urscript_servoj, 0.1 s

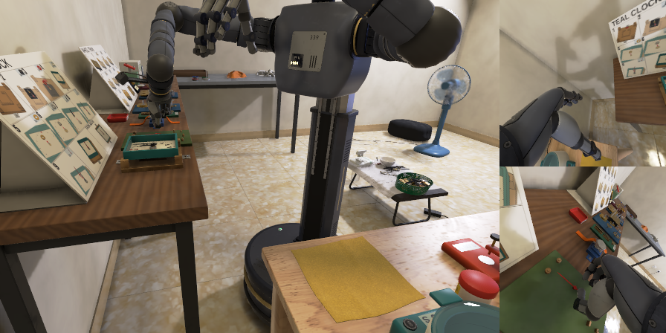R joints 103 39 -125 98 -92 99 -13, 486 -312 894, 0 0 -100, -37 -93 0, 8, tips 18 30 107, 18 63 108, 7 44 74, -9 40 66, -21 39 59. L joints 86 33 -54 98 58 -103 50, 591 155 1153, 0 0 -100, -100 0 0, 96, tips 15 12 123, 21 -106 124, 4 -106 125, -13 -107 122, -28 -104 102. Torso joints 680. Base. Camera 947 544 1166, -67 -63 -40, -69 72 2
servoj([1.7962, 0.6863, -2.1731, 1.7130, -1.5981, 1.7260, -0.2270]) # right
rq_move(234) # right
set_thumb([0.018, 0.030, 0.107]) # right
set_index([0.018, 0.063, 0.108]) # right
set_middle([0.007, 0.044, 0.074]) # right
set_ring([-0.009, 0.040, 0.066]) # right
set_little([-0.021, 0.039, 0.059]) # right
servoj([1.5047, 0.5782, -0.9394, 1.7038, 1.0061, -1.8024, 0.8681]) # left
rq_move(0) # left
set_thumb([0.015, 0.012, 0.123]) # left
set_index([0.021, -0.106, 0.124]) # left
set_middle([0.004, -0.106, 0.125]) # left
set_ring([-0.013, -0.107, 0.122]) # left
set_little([-0.028, -0.104, 0.102]) # left
set_torso([0.680])
set_base([0.000, 0.000, 0.0000])

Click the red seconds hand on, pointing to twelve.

servoj([1.7824, 0.6803, -2.1764, 1.7046, -1.6049, 1.7180, -0.2226]) # right
rq_move(233) # right
set_index([0.019, 0.063, 0.108]) # right
set_middle([0.006, 0.044, 0.073]) # right
set_ring([-0.010, 0.040, 0.067]) # right
servoj([1.5049, 0.5782, -0.9396, 1.7052, 1.0059, -1.8034, 0.8691]) # left
set_base([0.000, 0.000, 0.0002])
